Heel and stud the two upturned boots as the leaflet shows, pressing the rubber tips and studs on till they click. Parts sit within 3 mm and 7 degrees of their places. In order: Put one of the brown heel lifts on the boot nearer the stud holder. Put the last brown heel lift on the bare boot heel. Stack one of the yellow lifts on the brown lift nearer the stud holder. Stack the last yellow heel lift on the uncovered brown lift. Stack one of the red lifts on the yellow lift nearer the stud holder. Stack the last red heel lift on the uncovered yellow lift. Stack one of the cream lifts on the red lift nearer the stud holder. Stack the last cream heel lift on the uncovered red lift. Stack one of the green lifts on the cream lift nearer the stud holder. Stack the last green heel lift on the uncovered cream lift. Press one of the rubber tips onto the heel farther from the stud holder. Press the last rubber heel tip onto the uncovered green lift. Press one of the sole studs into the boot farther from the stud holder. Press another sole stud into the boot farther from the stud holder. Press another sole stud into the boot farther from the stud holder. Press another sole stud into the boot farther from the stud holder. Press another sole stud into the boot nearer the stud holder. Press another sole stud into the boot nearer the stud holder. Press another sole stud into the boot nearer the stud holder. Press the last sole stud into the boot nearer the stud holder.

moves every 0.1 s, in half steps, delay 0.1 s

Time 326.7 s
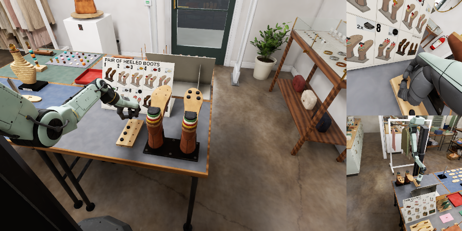C540 R444663439500600500589500546004t522537629i525568632m508554576r486552567e411586339

R512436502500502500500
R514436502
R514438502
R516438502
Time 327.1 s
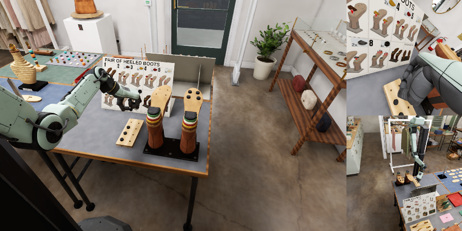C540 R447649440500600500589500545004t522537629i525568632m508554576r486552567e411586337

R516436502500502500500
R514436502
R514438502498502500500
R516438502
